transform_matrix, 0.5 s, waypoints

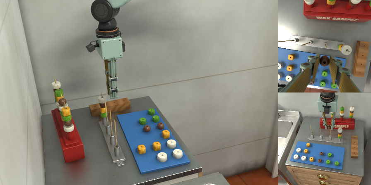R 519 719 1112, 0 0 -100, 100 1 0, 29. Camera -582 931 1689, 85 -25 -47, -30 -95 -3
matrix: -0.005 1.000 -0.002 0.519 1.000 0.005 0.000 0.719 0.000 -0.002 -1.000 1.112; gripper: 0.029

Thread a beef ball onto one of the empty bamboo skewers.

matrix: -0.005 1.000 -0.003 0.518 1.000 0.005 -0.002 0.755 -0.002 -0.003 -1.000 1.102; gripper: 0.025
